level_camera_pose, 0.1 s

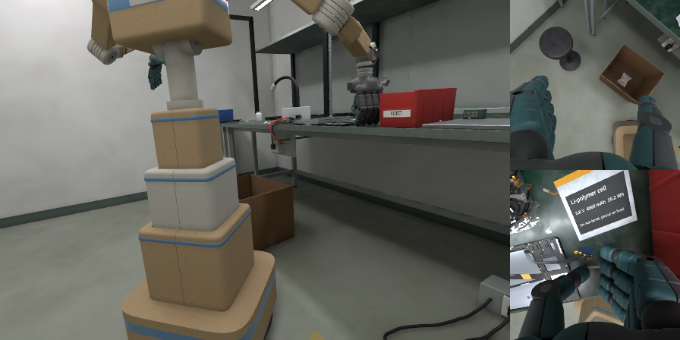R 464 71 1176, 0 100 2, 18 2 -98, 18, tips 0 -23 180, 43 20 183, 14 20 183, -14 20 183, -43 20 183. L -509 -205 1698, 13 90 42, 95 0 -30, 156, tips 0 97 180, 43 -93 183, 14 -93 183, -14 -93 183, -43 -93 183. Camera 858, -2 22 98, 100 7 0
R616518544500600502518502402018t500500500i500500500m500500500r500500500l500500500 L373449675513590542595500470156t500500500i500500500m500500500r500500500l500500500

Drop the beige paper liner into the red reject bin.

R616518544499600502518502402003t500505498i500498500m500498500r500498500l500498500
